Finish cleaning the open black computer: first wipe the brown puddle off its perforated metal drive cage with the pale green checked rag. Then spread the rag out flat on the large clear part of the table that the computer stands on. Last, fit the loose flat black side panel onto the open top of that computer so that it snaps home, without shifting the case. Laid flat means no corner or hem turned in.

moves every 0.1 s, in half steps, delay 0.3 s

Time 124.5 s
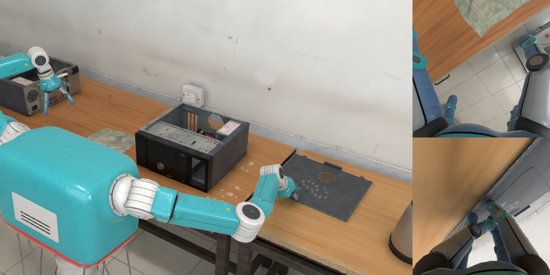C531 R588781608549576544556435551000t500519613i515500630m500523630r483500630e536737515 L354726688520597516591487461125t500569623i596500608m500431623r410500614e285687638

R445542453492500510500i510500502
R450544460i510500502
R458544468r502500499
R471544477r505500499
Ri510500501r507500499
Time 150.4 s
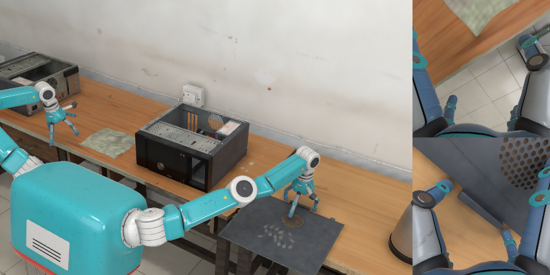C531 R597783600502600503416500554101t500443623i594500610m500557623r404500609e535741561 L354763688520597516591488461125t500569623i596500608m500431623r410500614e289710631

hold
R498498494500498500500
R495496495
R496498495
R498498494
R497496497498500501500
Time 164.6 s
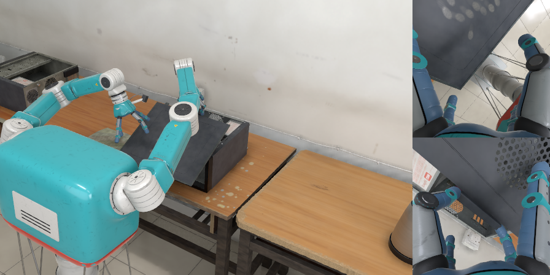C531 R492727675514596523415500552073t500455623i584500618m500541623r424500622e484690592 L439728631535591478577458451125t500569623i596500608m500431623r410500614e361710670

R500502500e465504510 L505500495
Re469502507
Re469502507
Re469502507 L498496499
Re467502507
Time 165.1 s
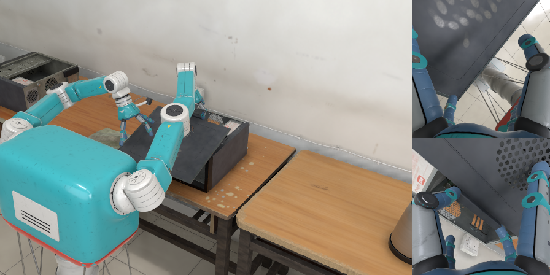C531 R493730676513597521415500552073t500455623i584500618m500541623r424500622e479692593 L442729629536591478576458451125t500569623i596500608m500431623r410500614e363710669

Re467502507
R499496498 L499498498
L499506498
L499516498
L498526499
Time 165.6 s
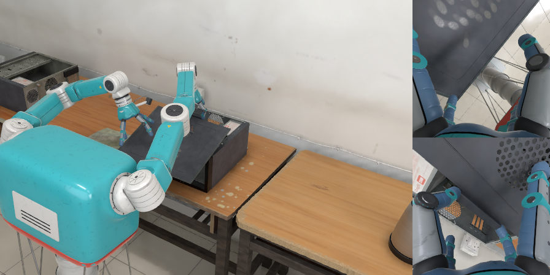C531 R493730676513597521415500552073t500455623i584500618m500541623r424500622e480692593 L442729629536591478576457451125t500569623i596500608m500431623r410500614e363710669

L499534498
L499530498
L499520498
L498510499
hold
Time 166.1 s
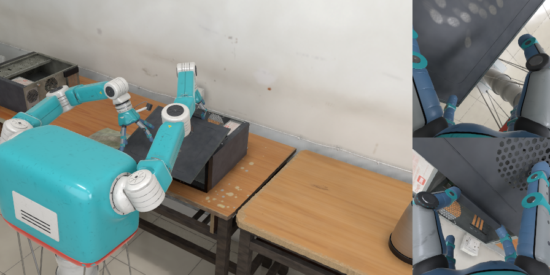C531 R493730676513597521415500552073t500455623i584500618m500541623r424500622e480692593 L442737629536591477576458451125t500569623i596500608m500431623r410500614e362715669

hold
L499496498
hold
L499498498
L499500498
L499502498
L499502498
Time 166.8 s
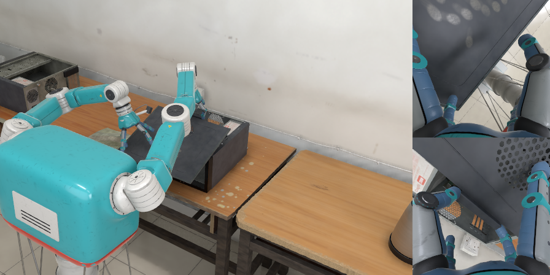C531 R493730676513597521415500552073t500455623i584500618m500541623r424500622e480692593 L442739629536590477576457451125t500569623i596500608m500431623r410500614e361716669

L499504498
L499504498
L499504498
L498504499
L498504499
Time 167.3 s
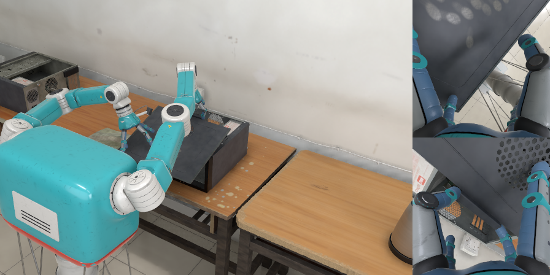C531 R493730676513597521415500552073t500455623i584500618m500541623r424500622e480692593 L442740629536590477576457451125t500569623i596500608m500431623r410500614e361717669

L499502498
R499496498 L499496498
hold
hold
hold
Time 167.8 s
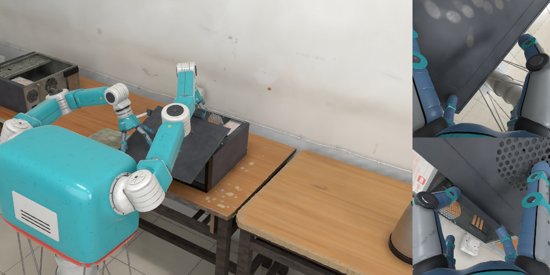C531 R493730676513597521415500552073t500455623i584500618m500541623r424500622e480692593 L442741629536591478576458451124t500569623i596500608m500432623r410500614e361717669

hold
hold
hold
L499498498
Rt500536488m500449472r501500500
Rt500533490m500452475
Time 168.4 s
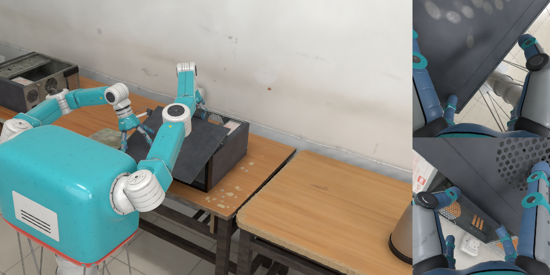C531 R493730676513597521415500552073t500455623i584500618m500541623r424500622e481692593 L442741629536590477576457451125t500569623i596500608m500431623r410500614e361717669

Rt500522495m500466488
Rt500505500m500491499r499500500
Rt500499500m500501500
Rt500498500m500502500
Rt500498500m500502500
hold
Rt500496500i503500498m500506500r495500498
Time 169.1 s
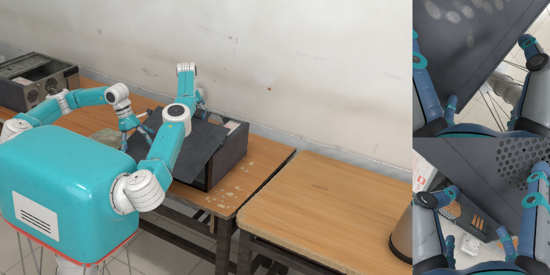C531 R493730676513597522415500552078t500453623i584500618m500544623r424500622e481692593 L442741629536591478576458451125t500569623i596500608m500431623r410500614e361717669

Rt500497500i508500494r488500493
Rt500499500i506500495r486500491 Lm500500501
Ri504500497r487500491
Rt500497500i508500493m500504500r490500493
Rm500504500r494500495
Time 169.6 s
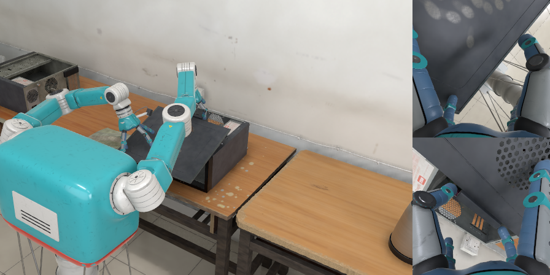C531 R493730676513597522415500552087t500449623i588500616m500549623r414500617e481692593 L442741629536591478576458451125t500569623i596500608m500431623r410500614e361717669

hold
Rr498500498
Ri505500496r498500498 Lm500499499
hold
R498496499t500497500i504500496m500503500
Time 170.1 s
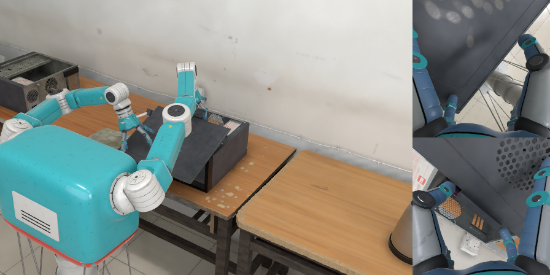C531 R493730676513597522415500552094t500446623i591500613m500553623r407500611e481692593 L442741629536591478576458451125t500569623i596500608m500432624r410500614e361717669

R496490495r498500498
R493480489t500496500i502500498m500505500
R491472482i503500497 L499496498
R488466478t500496500m500504500r498500498 L499492498
R488466480m500503500 L499488498
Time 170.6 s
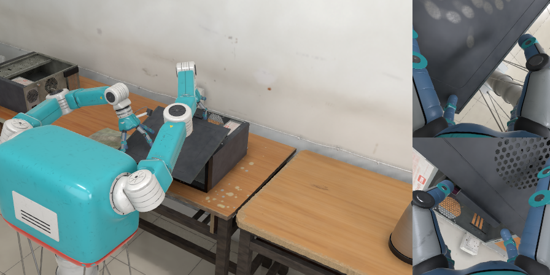C531 R492728675513597522415500552100t500443623i593500611m500556623r408500612e483691592 L442741629536591478576458451125t500569623i596500608m500431623r410500614e361717669

R489470482t500496500m500504500r498500498 L500484500
R490476486r498500498 L498484501
R493482489t500496500m500504500 L500484500
R496486493 L499484498
R496490495t500496500m500504500r496500497 L499484498
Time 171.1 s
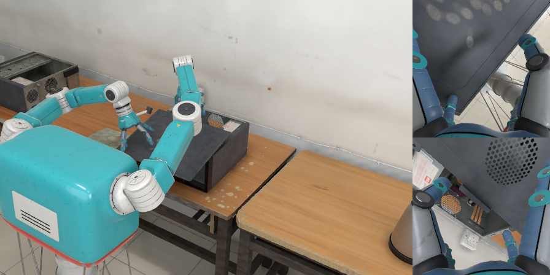C531 R490721670513597522415500552110t500438623i594500611m500562623r409500613e490687589 L442738629536591478577458451125t500569623i596500608m500431623r410500614e362716669

Rt500497500m500504500 L500484500
Rt500496500m500504500 L500484500
Rm500503500r497500497 L499482498
Rt500497500m500503500r497500497 L499480496
Rr497500497 L499482498
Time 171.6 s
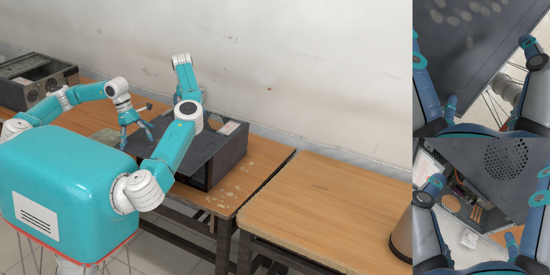C531 R489719669513597522415500552122t500432623i594500611m500568623r407500611e491686588 L442734629536591478576458451125t500569623i596500608m500431623r410500614e362713669

L498486499m500501500
hold
L499496498
hold
Lm500499500
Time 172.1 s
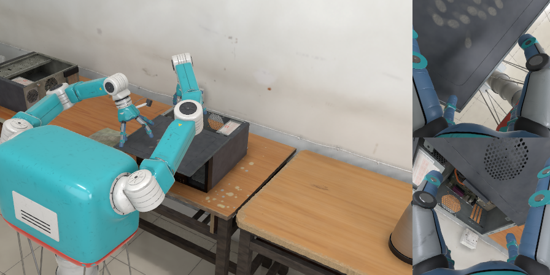C531 R489719669513597522415500552126t500429623i594500611m500571623r407500611e491686588 L442731629536591477576458451124t500569623i596500608m500432623r410500614e363711669

R499496496 L492496502
R496498487 L473492514
R493500473498500501500 L447484527
R489500460 L420478543
R486500450497500503500 L403474554
R483500445 L396476558501500502500
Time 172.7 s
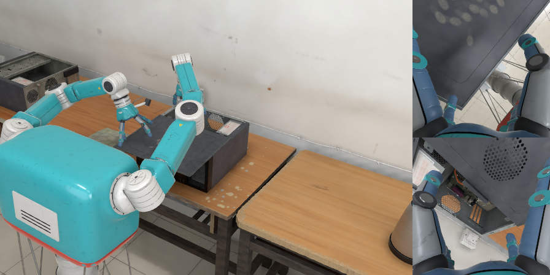C531 R489719667513597522415500552126t500429623i594500611m500571623r407500611e495687586 L438730631536591478576457451125t500569623i596500608m500431623r410500614e356711670

R480504441496500501500e543498469 L396480558503500503500
R470504438496500501500e539496468 L396484558507500504500
R460506430497500503500e536498471 L396486560510498506500
R450510423497500503500 L398488559510498508500
R444514416497500503500 L398490559510500508500
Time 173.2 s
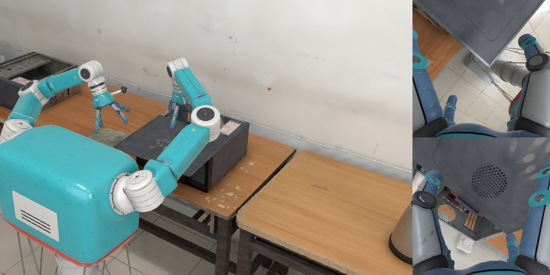C531 R484721653512597519415500552126t500429623i594500611m500571623r407500611e508687578 L411725647535591480577459451125t500569623i596500608m500431623r410500614e326709669

R436514410497500503500 L395488562512498507500
R433514408495500504500 L396488560512498507500
R433514408 L398490559512498507500
R434514410494500502500 L403490556512498507500
R434516412e495494504 L423492544510500506500
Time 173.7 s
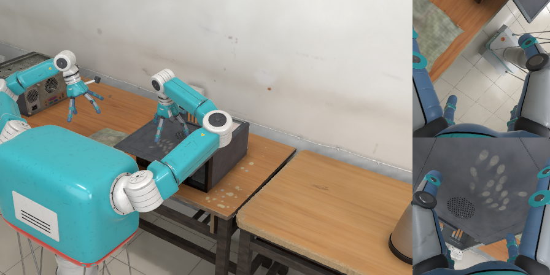C531 R469724630510598517415499552126t500429623i594500611m500571623r407500611e515688572 L382722665530595490580469448125t500569623i596500608m500431623r410500614e300704658

R441522423497500503500e493492504 L448494529507500504500
R464534452497500503500e496508507 L475496515
R483540478
R494536493
R498526499
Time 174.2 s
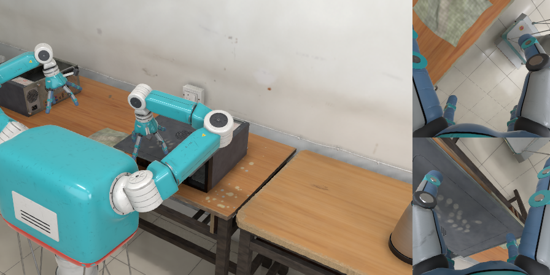C531 R452730608508599514415500552126t500429623i594500611m500571623r407500611e514687572 L362721677526597499581477446125t500569623i596500608m500431623r410500614e289697646

R499512498
hold
hold
R501506502
R501518502 L499496498
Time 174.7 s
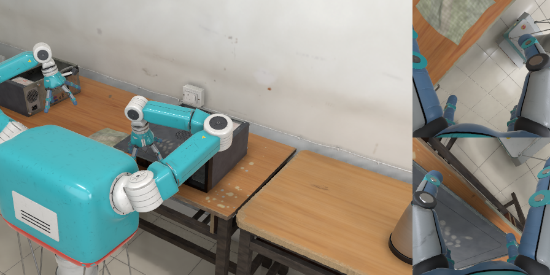C531 R451738606508599513415500552126t500429623i594500611m500571623r407500611e515691573 L362721677526597499581478446125t500569623i596500608m500431623r410500614e289697646

R501526504
R504528505
R507518511
R510506514
R512498520
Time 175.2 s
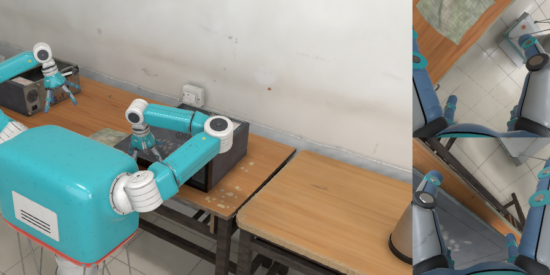C531 R451743607507599513415500552126t500429623i594500611m500571623r407500611e515694574 L362721677526597499581478446125t500569623i596500608m500431623r410500614e289697646

R516496527
R520496536
R523496539
R525496539
R525498539
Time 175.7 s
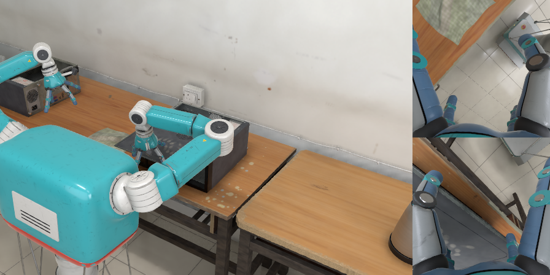C531 R455744612507599512415500552126t500429623i594500611m500571623r407500611e516696574 L362721677526597499581478446125t500569623i596500608m500431623r410500614e289696646

R524498541
R521496540
R521494538
R522492535t500501501
R520490534
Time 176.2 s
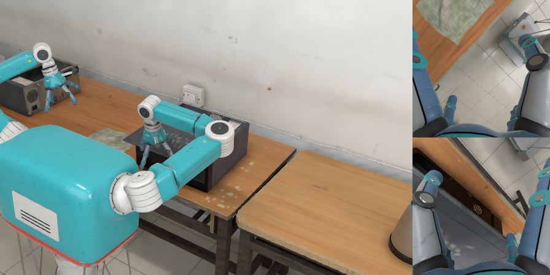C531 R461744623507599512415500552126t500429623i594500611m500571623r407500611e516697574 L362721677526597499581478446125t500569623i596500608m500431623r410500614e289697646

R520490534
R519492532
R516492529
R513494523t500500499
R512496520
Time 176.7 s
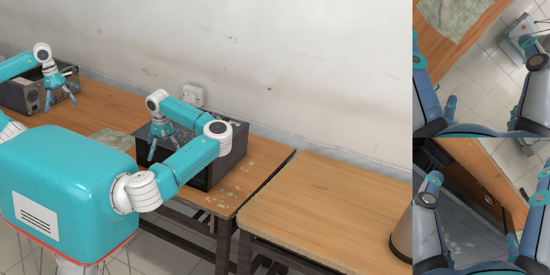C531 R467743633507599513415500552126t500430624i594500611m500571623r407500611e514697576 L362721677526597499581478446125t500569623i596500608m500431623r410500614e289696646

R511498516t500499499
R508498512
Rm500499501
hold
R500498500
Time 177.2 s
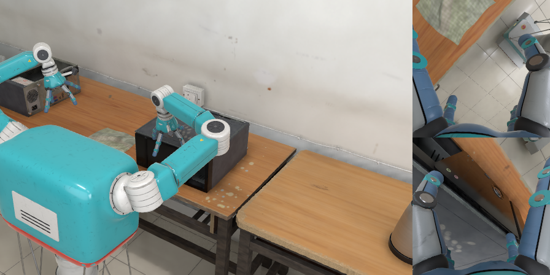C531 R471742639507599513415500552126t500430623i594500611m500571623r407500611e513698577 L362721677526597499581478446125t500569623i596500608m500431623r410500614e289696646

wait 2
R502498501
R503498503t500500501
R504498507m500500499
R507498509
R507498511
